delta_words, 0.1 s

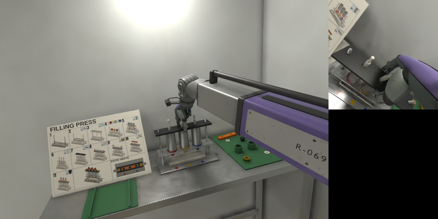R 39 324 760, 2 100 -1, -23 2 97, 54, tips 16 14 122, 24 84 123, 6 83 123, -8 28 65, -17 31 57. Base. Camera 1366, -4 29 96, 99 14 0

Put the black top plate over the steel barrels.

R down 1 tipaway 0 open 4t500497500i500503500m500502500r500500499l500500500 B500500500
